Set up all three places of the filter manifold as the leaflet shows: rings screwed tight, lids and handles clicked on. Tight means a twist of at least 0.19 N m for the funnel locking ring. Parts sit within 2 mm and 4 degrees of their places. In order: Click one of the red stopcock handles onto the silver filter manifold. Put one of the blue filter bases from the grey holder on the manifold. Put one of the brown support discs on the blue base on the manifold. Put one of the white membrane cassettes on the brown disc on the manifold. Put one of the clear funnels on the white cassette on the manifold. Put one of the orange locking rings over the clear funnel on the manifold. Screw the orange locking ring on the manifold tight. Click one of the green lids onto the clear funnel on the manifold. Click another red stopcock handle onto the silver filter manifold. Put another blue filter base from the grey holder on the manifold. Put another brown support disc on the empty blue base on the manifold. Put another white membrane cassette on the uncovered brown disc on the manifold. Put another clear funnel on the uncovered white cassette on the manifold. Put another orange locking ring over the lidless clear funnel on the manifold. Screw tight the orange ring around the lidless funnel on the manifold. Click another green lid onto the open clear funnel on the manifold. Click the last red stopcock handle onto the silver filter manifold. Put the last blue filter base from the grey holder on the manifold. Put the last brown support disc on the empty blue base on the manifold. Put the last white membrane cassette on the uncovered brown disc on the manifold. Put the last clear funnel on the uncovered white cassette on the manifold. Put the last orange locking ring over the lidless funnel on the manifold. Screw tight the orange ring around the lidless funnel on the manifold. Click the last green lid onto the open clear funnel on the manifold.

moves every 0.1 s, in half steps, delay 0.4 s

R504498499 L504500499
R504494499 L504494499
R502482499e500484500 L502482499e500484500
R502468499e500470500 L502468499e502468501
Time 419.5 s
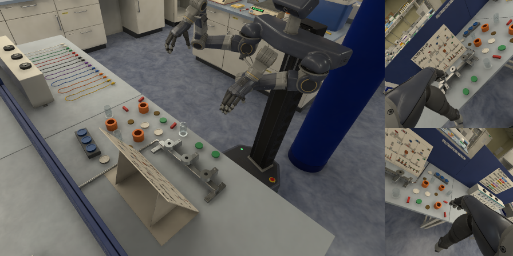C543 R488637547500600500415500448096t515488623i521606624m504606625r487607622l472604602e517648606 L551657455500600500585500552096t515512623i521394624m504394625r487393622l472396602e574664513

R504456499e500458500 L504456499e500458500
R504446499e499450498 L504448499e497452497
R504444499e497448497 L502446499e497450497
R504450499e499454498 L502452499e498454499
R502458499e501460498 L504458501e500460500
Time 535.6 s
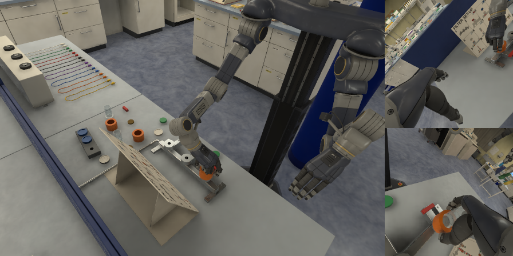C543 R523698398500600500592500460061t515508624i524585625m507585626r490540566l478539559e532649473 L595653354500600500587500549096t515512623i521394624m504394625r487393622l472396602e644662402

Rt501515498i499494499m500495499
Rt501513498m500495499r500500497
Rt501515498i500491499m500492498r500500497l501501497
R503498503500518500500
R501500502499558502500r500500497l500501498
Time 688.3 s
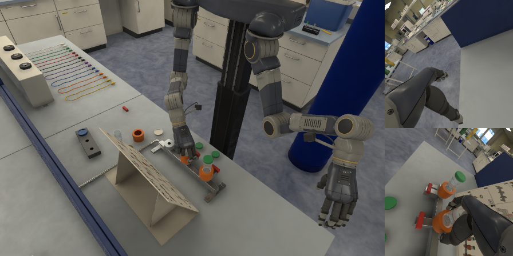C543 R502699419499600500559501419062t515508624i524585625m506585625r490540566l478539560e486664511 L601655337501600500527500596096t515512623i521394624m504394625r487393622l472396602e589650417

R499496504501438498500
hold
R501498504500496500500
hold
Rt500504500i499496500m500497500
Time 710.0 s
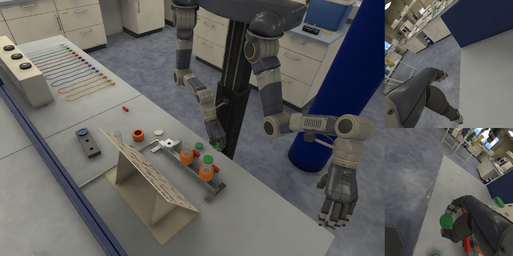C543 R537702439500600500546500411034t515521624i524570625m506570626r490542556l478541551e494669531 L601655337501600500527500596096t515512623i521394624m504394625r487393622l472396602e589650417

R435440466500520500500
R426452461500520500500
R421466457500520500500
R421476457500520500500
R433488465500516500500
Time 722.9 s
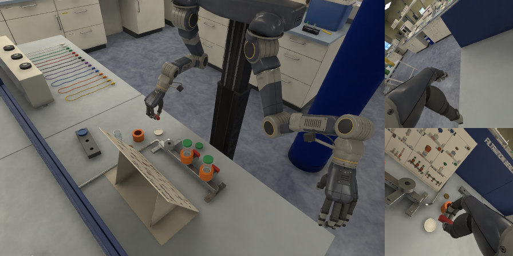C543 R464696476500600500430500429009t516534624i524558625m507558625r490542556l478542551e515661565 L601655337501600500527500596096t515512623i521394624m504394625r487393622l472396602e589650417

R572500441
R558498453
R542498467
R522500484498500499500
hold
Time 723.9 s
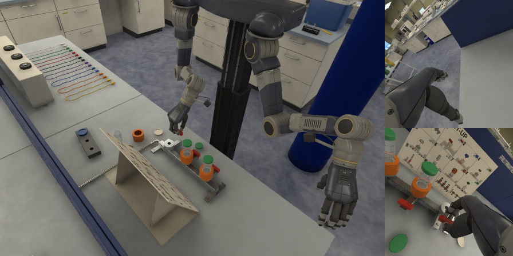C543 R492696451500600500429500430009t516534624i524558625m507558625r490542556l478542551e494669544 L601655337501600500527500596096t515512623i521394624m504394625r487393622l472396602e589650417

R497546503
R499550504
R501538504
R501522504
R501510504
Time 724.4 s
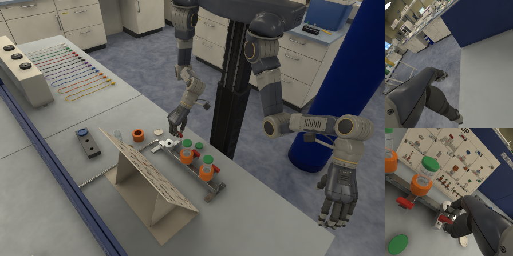C543 R492700451500600500428500431009t516534624i524558625m507558625r490542556l478542551e495669545 L601655337501600500527500596096t515512623i521394624m504394625r487393622l472396602e589650417

R499502502
hold
hold
R501502502
R501506502
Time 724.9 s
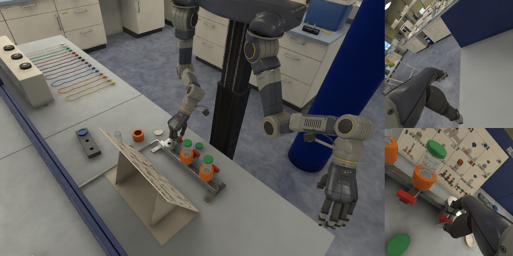C543 R492708451500600500428500431009t516534624i524558625m507558625r490542556l478542551e496669548 L601655337501600500527500596096t515512623i521394624m504394625r487393622l472396602e589650417

R499506502
R499506504
hold
hold
hold
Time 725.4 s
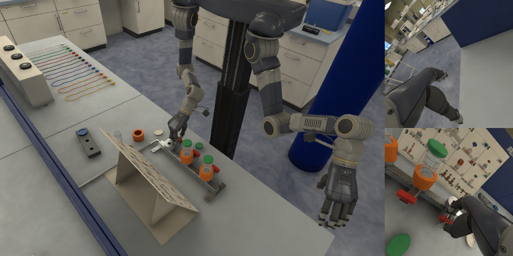C543 R492709451500600499428500431009t516534624i524558625m507558625r490542556l478542551e496669548 L601655337501600500527500596096t515512623i521394624m504394625r487393622l472396602e589650417

R499500504t501507498i499496499m499497499
R499498504t500501500i500500501m500500501
Rt500499500i500501500m500501500
Rt500497500i500503500m500503500
Rt500497499i500504499m500504499
Rt500498500
R499498502
Rm501503501
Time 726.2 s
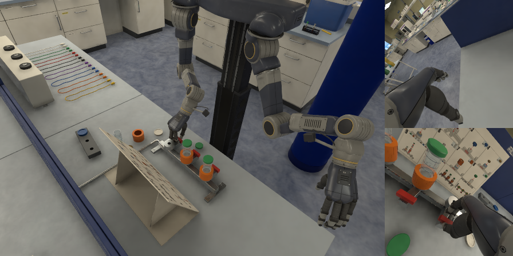C543 R492709451500600500428500431012t516532624i524559626m507559625r490542556l478542551e496669548 L601655337501600500527500596096t515512623i521394624m504394625r487393622l472396602e589650417

R498496499t500497500i500505500m501508501r500499501l500499501
R498480499t500488500i500513500m500519501r500497503
R496458501500500500500t500480500i500521500m500528500r500499506l500499504
R474442503500502500500t499481500i500519500m499534499r500499505l501499503
R448440507500506500500m499517499l501499506
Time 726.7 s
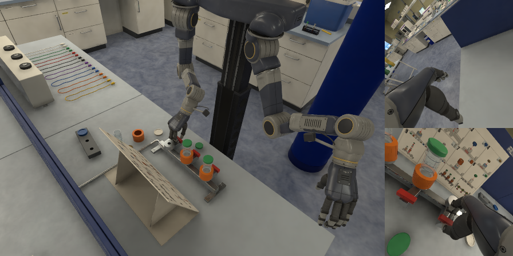C543 R492709452500600500428500431019t516529624i524564625m507561624r490542556l478541551e496669548 L601655337501600500527500596096t515512623i521394624m504394625r487393622l472396602e589650417

R422458510500508500500m500501501r500500502
R406478513500506500500t500498500m500493501r500500502l501500504
R401492516500506500500m500494501r500500502
R399496515500508500500r500500502
R398498513500508500500r500500502
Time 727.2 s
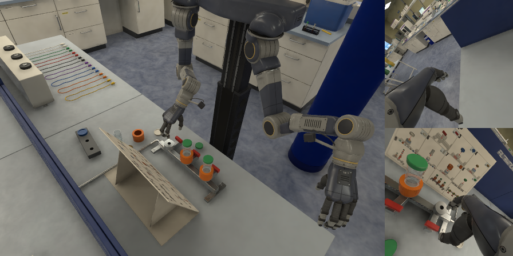C543 R481696452500600500425500434068t515507624i524587625m506593624r490540563l478539558e496669546 L601655337501600500527500596096t515512623i521394624m504394625r487393622l472396602e589650417

R398500511500508500500
R400500513499508502500
R399498515499508502500
R399498515500508500500
R400500513498508499500
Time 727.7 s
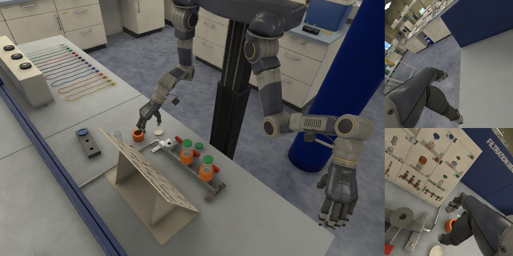C543 R453695456501600500421501439067t515506624i524587625m506587625r490540566l479539559e496669543 L601655337501600500527500596096t515512623i521394624m504394625r487393622l472396602e589650417

R400500513499508502500
R398498513499508502500
R398498513499508502500
R399498515500508500500
R400498513500508500500
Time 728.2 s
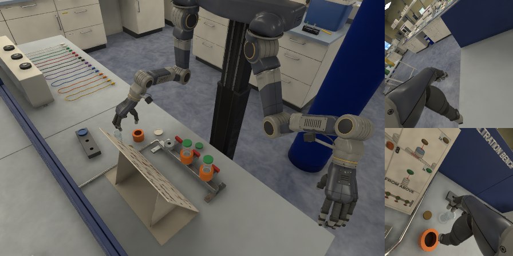C543 R425695459500600500416501445067t515506624i524587625m506587625r490540566l479539559e488669535 L601655337501600500527500596096t515512623i521394624m504394625r487393622l472396602e589650417

R400498513499508502500
R399500515498508501500
R399500515498508501500
R400498513499508502500
R404498513499506502500
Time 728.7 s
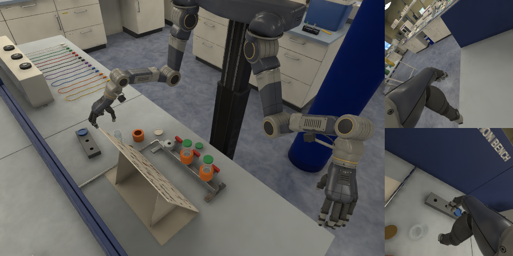C543 R396695462501600501413501452067t515506624i524587625m506587625r490540566l479539559e473666526 L601655337501600500527500596096t515512623i521394624m504394625r487393622l472396602e589650417

R423506512499506502500
R447512509
R475508505499502502500
hold
hold
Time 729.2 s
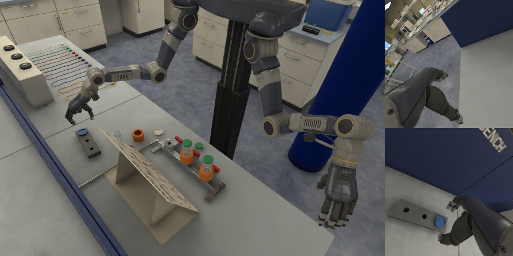C543 R372695465501600500410501457067t515506624i524587625m506587625r490540566l479539559e459659521 L600655337501600500527500596096t515512623i521394624m504394625r487393622l472396602e589650417

hold
hold
hold
R501516502
R503536505
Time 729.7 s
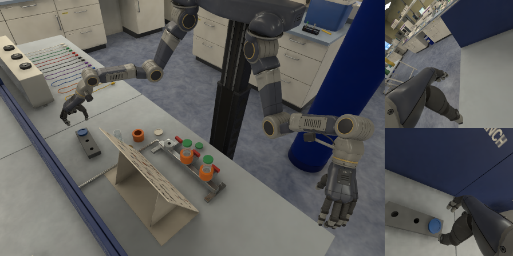C543 R367697465500600500409500458067t515506624i524587625m506587625r490540566l479539559e455656520 L601655337501600500527500596096t515512623i521394624m504394625r487393622l472396602e589650417

R503548505
R501552502
R501556502
R501554502
R501540502
R501522502
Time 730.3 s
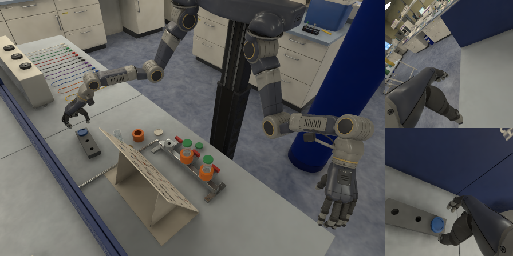C543 R367704465500600500409500458067t515506624i524587625m506587625r490540566l479539559e456657520 L601655337501600500527500596096t515512623i521394624m504394625r487393622l472396602e589650417

hold
hold
hold
hold
Rt500508500i500491500m500492500
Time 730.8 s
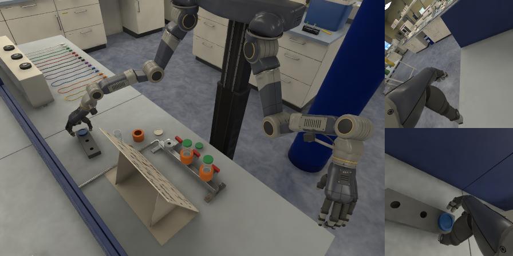C543 R367716465500600500409500458067t515506624i524587625m506587625r490540566l479539559e456657520 L600655337501600500527500596096t515512623i521394624m504394625r487393622l472396602e589650417

Rt500512500i500487500m500488500
Rt500511500i500488500m500488500
Rt500510500i500489500m500489500
R501500504t500498500i500495500m500502500
Rt500499500i499500500m500498499
Rt501506499i499499499m500496498r500500499l500500499
Rt501513498i499497499m500493498r500500497l500500497
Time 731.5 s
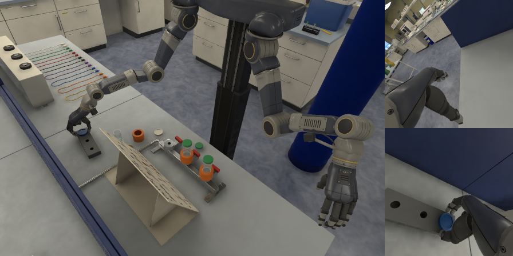C543 R367716465500600500409500458046t515516624i524576625m506578626r490540566l479539559e456657520 L601655337501600500527500596096t515512623i521394624m504394625r487393622l472396602e589650417

Rt501515498i500494499m500491498
Rt501513498i500493499r500500497l501500497
Rt501514498i499491499m500494499r500500497
Rm500494499l501501498
Rr500500497l500500498
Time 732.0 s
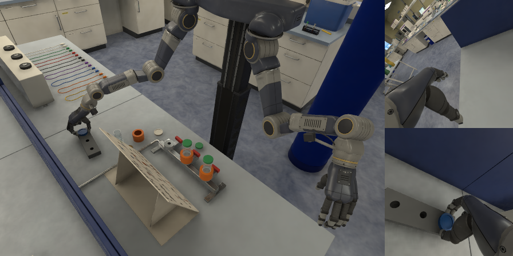C543 R367716465500600500409500458042t515517624i523572625m506575625r490540565l479540558e456657520 L601655337501600500527500596096t515512623i521394624m504394625r487393622l472396602e589650417

Rl500500498
Rr500501497l500500498
hold
hold
Rr500501499l500501499
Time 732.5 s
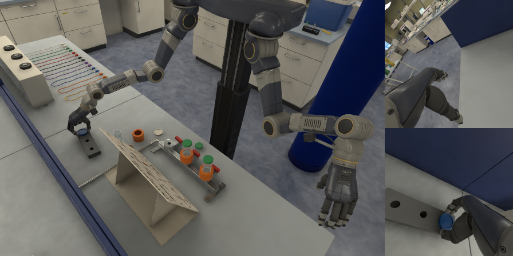C543 R367716465500600500409500458040t515517624i524571625m506573625r490540560l479540554e456657520 L601655337501600500527500596096t515512623i521394624m504394625r487393622l472396602e589650417

R501492502
R499480502
R499466502r499501499l500501499
R501458502500498500500
R515444500500494500500
R533426495500486500500
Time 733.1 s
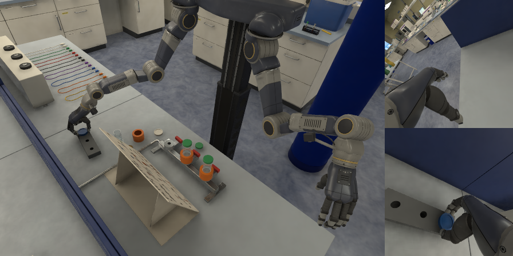C543 R368715465500600500409500458040t515517624i524571625m506573625r490541557l478541552e456657520 L601655337501600500527500596096t515512623i521394624m504394625r487393622l472396602e589650417

R555424490501480498500
R579438487501478498500e528518519
R594456480500478500500
R600468480500478500500
R603478479501478498500
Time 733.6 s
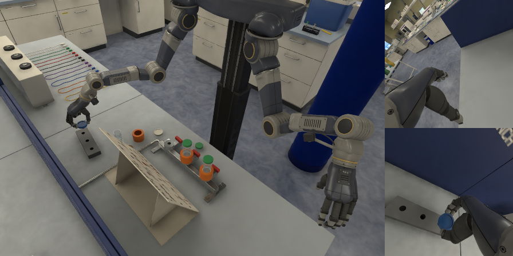C543 R372699464499600500412499452040t515517624i524571625m506573625r490542556l478542551e458658521 L600655337501600500527500596096t515512623i521394624m504394625r487393622l472396602e589650417

R604484480501478498500
R604486480499478498500
R604490480499478498500
R604494480501478498500
R605496478501478498500
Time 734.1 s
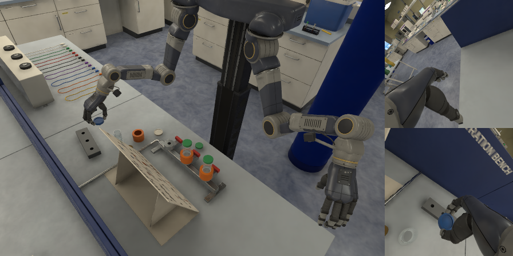C543 R398689459499600500424499435040t515517624i524571625m506573625r490542556l478542551e470664526 L601655337501600500527500596096t515512623i521394624m504394625r487393622l472396602e589650418

R604496480501478498500
R604498481500478500500
R602498481500478500500
R603498479501478498500
R603498479499478498500
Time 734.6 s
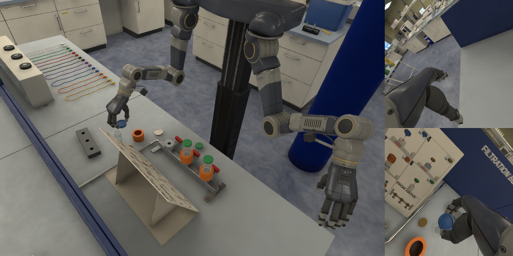C543 R430687452500600500441500419040t515517624i524571625m506573625r490542556l478542551e484668532 L601655337501600500527500596096t515512623i521394624m504394625r487393622l472396602e589650417

R604500481498478499500
R604500481500480500500
R602500481500480500500
R591498484500480500500
R571498488501484498500
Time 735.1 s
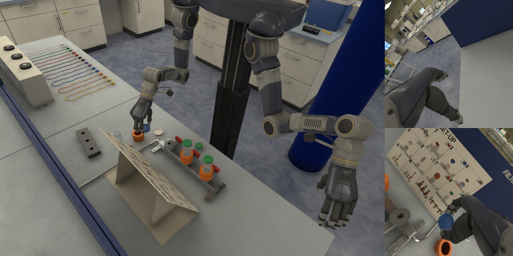C543 R456687446500600500457500410040t515517624i524571625m506573625r490542556l478542551e489669536 L601655337501600500527500596096t515512623i521394624m504394625r487393622l472396602e589650418

R542500492499492498500
R517500499
hold
hold
hold
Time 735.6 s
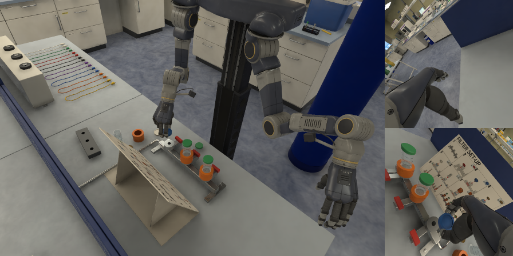C543 R480687441500600500473500404040t515517624i524571625m506573625r490542556l478542551e490669537 L601655337501600500527500596096t515512623i521394624m504394625r487393622l472396602e589650418

R500516500
R499534498
R500544500
R499546502
R499536502
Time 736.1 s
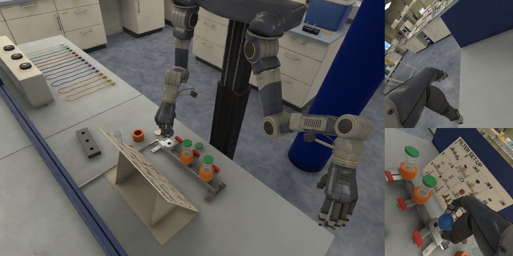C543 R481689440500600500473500404040t515517624i524571625m506573625r490542556l478542551e490669537 L601655337501600500527500596096t515512623i521394624m504394625r487393622l472396602e589650418

R501526504
R501520504
R499520502
R499516502
R499512502
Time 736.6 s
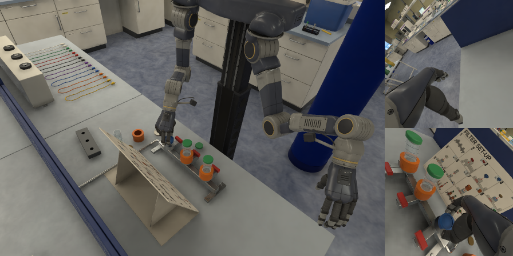C543 R481699440500600500473500404040t515517624i524571625m506573625r490542556l478542551e493669540 L601655337501600500527500596096t515512623i521394624m504394625r487393622l472396602e589650418

hold
hold
hold
Li499500500m500507500r500502500
Li497500500m500533494r500520501l501508504
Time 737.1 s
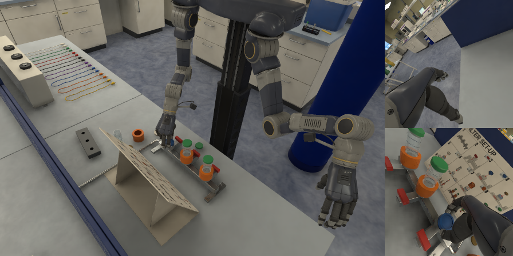C543 R481703440500600500473500404040t515517624i524571625m506573625r490542556l478542551e494669541 L601655337501600500527500596096t515512623i521394624m504394625r487393622l472396602e589650418

Li495500500m501555473r501552487l503537506
Lm502549457r502561457l507561486
Li497500500m502526462r502540448l506552460
Lr502512463l504524456
Lm500502493r501501488l500503472
Lm500500495r500500498l500500492
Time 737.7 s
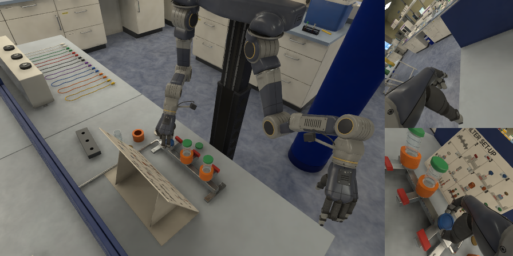C543 R481703440500600500473500404040t515517624i524571625m506573625r490542556l478542551e494669541 L601655337501600500527500596078t515512623i517395624m505442608r488435615l474423609e589650417

Rt501511499i499494499m500496499r500501500 L496498505t500496501i500508501m500500496r500500497l500500496
Rt500504500i500498500m500499500 L483498514500504500500t500488501i500516500
Rt500499500i500501500m500501500r500499500 L463498526500506500500t500487501i500515497
R499498504t500498500i500502500m500502500r500499500 L439498542500510500500t500489498i500514488
Rt500497500i500504500m500504500 L419498555500514500500t500490493i501512484
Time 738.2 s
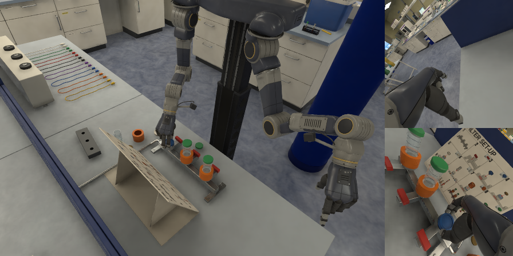C543 R481703440500600500473500404040t515517624i524571625m506573625r490542556l478542551e494669541 L600655337501600500527500596069t515511623i515397625m506456575r490460568l479462561e589650418

Rt500496500i500505500m500505500 L410498561500514500500t500488485i500503492
R501494502t500495500i500509500m500507500r500500503l500498504 L410498561500514500500t500489485i500502494
R501480502t500498500r500499503l500499503 L413500559501514502500t500495499i500503497m500500499r500500499
R499462504r500499507l501498505 L413502559501514502500t500502502i501502498r500499500
R490438512500502500500l500500503 L413500559502514501500t500501499
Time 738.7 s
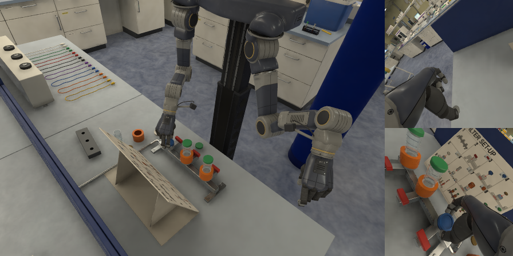C543 R481703440500600500473500404049t515513625i524575626m506577625r490542556l478542551e494669541 L583655348501600500536500593036t516490617i516421610m506457575r490460566l478461560e582657424

R477420522500506500500r500500504l500500503 L412500561500514500500t500496495i501503499m500500499r500500499l501499499
R460422536500508500500r500500502l500500502 L410500561500516500500t500499495i500500499m500500501r500501500l501500500
R446434548502508501500r500500502 L410500561502516501500t499500500i500501499m500500501r499500500
R437450556502508501500l501500501 L413502559502514501500t500500498i499498500r500500501l500500501
R431460561500508500500l501500501 L413504559499514502500
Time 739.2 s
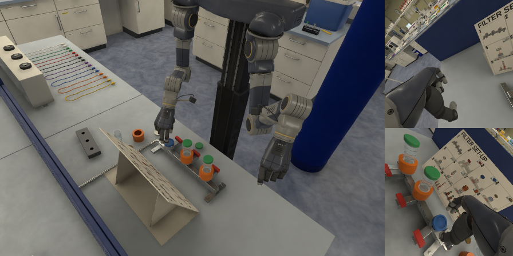C543 R478690442500600499471499404057t514510625i524582626m506582625r490540564l478540557e492669539 L558655364501600499548500588030t516485610i517423608m506457574r490459566l479461559e574663434

R428468564500508500500 L413504559499514502500
R428474564500508500500l500499501 L413504559500514500500
R428480564500508500500 L413506559500514500500e493504510
R426484565502508501500 L413506559502514501500e494504506
R426488565502508501500 L413508559501514502500
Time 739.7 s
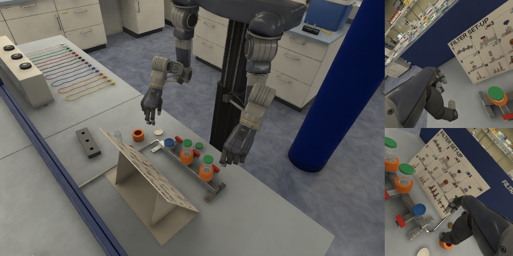C543 R461676457500600500464500407057t514510625i524582626m506582625r490540566l479540559e494669540 L534656380500600500560500580029t516484607i516423607m506457574r490460566l479461560e569666441

R426490563500508500500 L414510557499516502500
R426492565500508500500 L414510557500516500500
R426492565500508500500 L413510559500514500500
R426494565500508500500 L413512559499514502500
R429498562502508501500 L414516557499514502500
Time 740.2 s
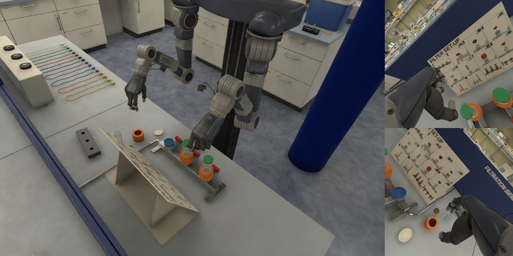C543 R442673473500600500457500410057t514510625i524582626m506582625r490540566l478539560e494669539 L512658395500600500569500572029t516484607i516423607m506457574r490460567l479461560e567667443

R443498551502506501500 L415518558500514500500
R459498538500504500500 L415518558500514500500
R480498519 L418520557499514502500
R496498505 L419522555501514502500
R504498501 L419526555501516502500e463486483
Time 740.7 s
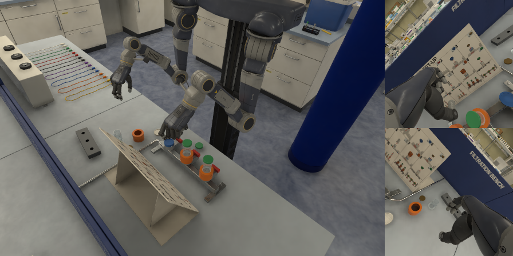C543 R421671491500600500451500413057t514510625i524582626m506582625r490540566l478539560e486669535 L485663412501600500579499561029t516484607i516423607m506457574r490460567l479461560e559665441

L419530555499516502500e461484484
L419534555499514502500
L421538553499514502500
L424546550501514502500
L427552549501514502500
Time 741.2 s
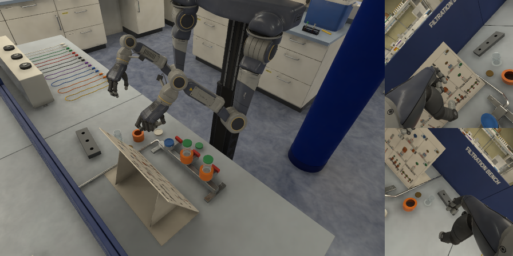C543 R418671493500600500450500414057t514510625i524582626m506582625r490540566l478539560e484669535 L461670427501600500587499549029t516484607i516423607m506457574r490460567l479461560e548662436

L434560545499514502500
L440568540499514502500
L450580533501514502500
L465586525501514502500
L479574513499512502500
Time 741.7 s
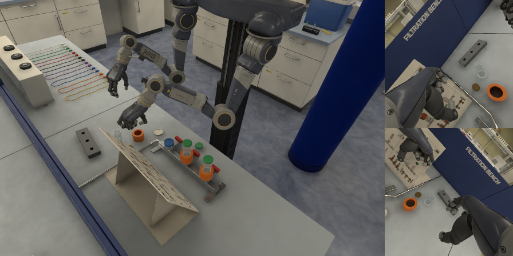C543 R418671494500600500450500414057t514510625i524582626m506582625r490540566l478539560e484669535 L440684441501600499593499537029t516484607i516422607m506457574r490460567l479461560e537658437

L490554505499508502500
L499528502501504502500
hold
L503500497
hold
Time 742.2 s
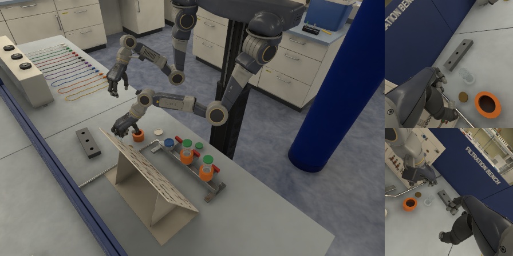C543 R418671494500600500450500414057t514510625i524582626m506582625r490540566l478539560e484669535 L430703447501600499596499526029t516484607i516422607m506457574r490460567l479461560e533656440

hold
hold
R504498499 L504498499
R505498497 L505498497
hold
hold
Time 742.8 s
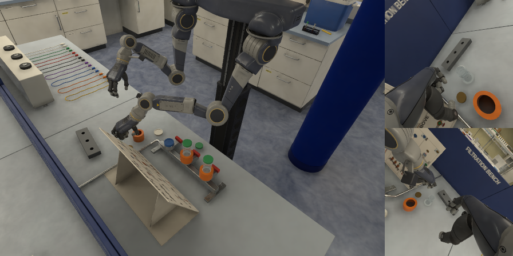C543 R418671494500600500450500414057t514510625i524582626m506582625r490540566l478539560e484669535 L430705447500600500597500525029t516484607i516422607m506457574r490460567l479461560e533657440

hold
L502516499
L501536498
L501552498
L501560498e493496502
L502564499
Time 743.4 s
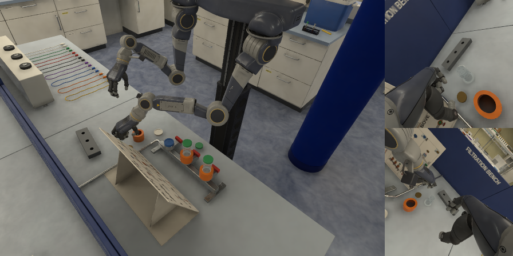C543 R418671493500600500450500414057t514510625i524582626m506582625r490540566l478539560e484669535 L430705447500600500597500525029t516484607i516422607m506457574r490460567l479461560e533657440

L502560501
L504542501
L502522501
L502508501
hold
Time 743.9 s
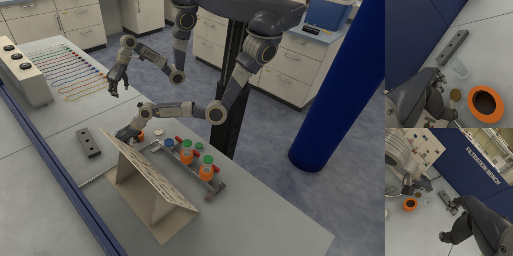C543 R418671493500600500450500414057t514510625i524582626m506582625r490540566l478539560e485669535 L430720446501600500597499525029t516484607i516422607m506457574r490460567l479461560e532656441

hold
hold
Lt500496500i500504501
Lt501488500i501511501
Li501512500
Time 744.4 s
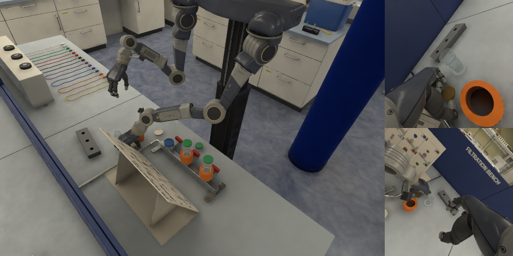C543 R418671493500600500450500414057t514510625i524582626m506582625r490540566l478539560e485669535 L430726446500600500597500525029t516484607i516422607m506457574r490460567l479461560e531656442

Lt502491500i501505500
Lt500504499i500501499r500500499
Lt500502498i501504497m500500498r500500498l500500498
Lt499499498i501507497m500500497r500500497
Lt500496498i501505498m500500497r500500497l501500497
Lt501493498i501506499m500500497r500500497
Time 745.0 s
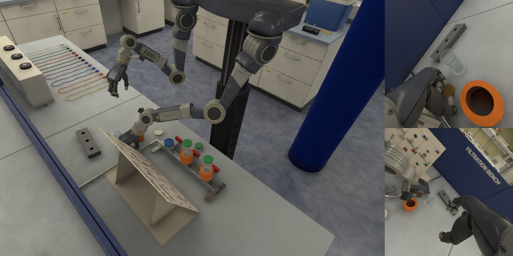C543 R418671493500600500450500414057t514510625i524582626m506582625r490540566l478539560e485669535 L430726446500600500597500525018t517476608i517430609m506457574r490460566l479461560e531656442

Lm500500497r500500497l501499497
Li501507498m500500497r500500497
Lt500495498m500500497r500500497l500500498
Lm500500497r500500497l500500498
hold
